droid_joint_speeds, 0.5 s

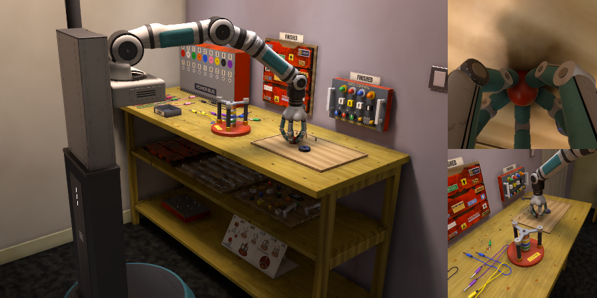R joints 13 75 52 0 53 101, 742 -156 30, 0 0 -100, -41 -91 0, 26, tips 0 -20 145, 18 -6 144, 13 17 145, -12 17 144, -20 -7 145. Torso joints 837. Base. Camera -574 -1649 704, 51 79 -35, 84 -54 1

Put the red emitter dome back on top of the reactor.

[0.00, -0.13, 0.09, 0.00, 0.04, 0.00, 0.93, 0.000, -0.005, 0.004, 0.007, -0.002, 0.005, 0.004, 0.005, 0.006, -0.003, 0.005, 0.005, -0.005, -0.002, 0.005, 0.000, 0.000, 0.000, 0.000]
